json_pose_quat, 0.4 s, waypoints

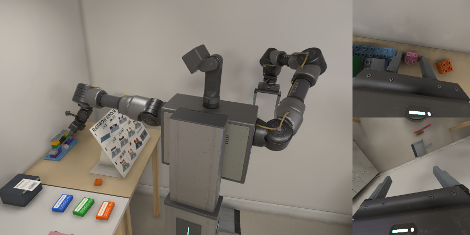R 563 -205 277, 0 0 -100, 0 100 0, 110. L 214 923 21, -6 59 -80, 99 10 0, 48. Base. Camera -829 -187 833, 84 32 -45, 36 -93 1
{"right": {"position": [0.563, -0.205, 0.277], "rotation": [0.001, 0.000, -1.000, 0.000], "gripper": 0.110}, "left": {"position": [0.214, 0.923, 0.021], "rotation": [0.233, -0.637, -0.704, -0.209], "gripper": 0.048}, "base": [0.000, 0.000, 0.000]}

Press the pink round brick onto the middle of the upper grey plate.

{"left": {"rotation": [0.226, -0.641, -0.703, -0.209], "gripper": 0.000}, "base": [0.000, 0.000, 0.001]}
